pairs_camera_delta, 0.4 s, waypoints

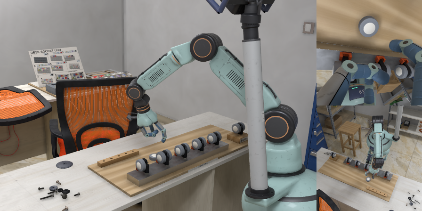R -19 150 1617, 28 87 41, 80 -45 39, 60, tips 0 24 112, 39 22 146, -39 22 146. Base. Camera 748, 2 -95 -30

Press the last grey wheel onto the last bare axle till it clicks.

position x=-13 y=+64 z=+38 rotation rx=+11.4 ry=+5.8 rz=-13.4 grip=+1 thumb thumb_x=+0 thumb_y=+0 thumb_z=+1 index index_x=+0 index_y=+0 index_z=+0 middle middle_x=+0 middle_y=+0 middle_z=+0 | base forward=+0 left=+0 turn_left=+0.0
